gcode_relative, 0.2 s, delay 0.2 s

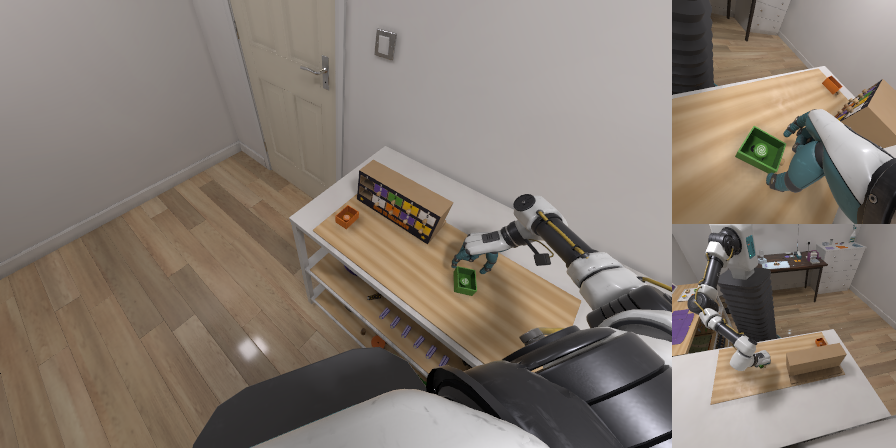R 299 -517 59, -12 7 -99, 54 84 -1, 43, tips 14 7 125, 15 87 125, 7 44 74, -10 40 66, -22 39 60. Base. Camera 62 -30 745, 59 -19 -78, -31 -95 0

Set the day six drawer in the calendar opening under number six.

G91 G1 X-0.2 Y0.2 Z-4.2 A0.2 B0.0 C0.0 S43.0
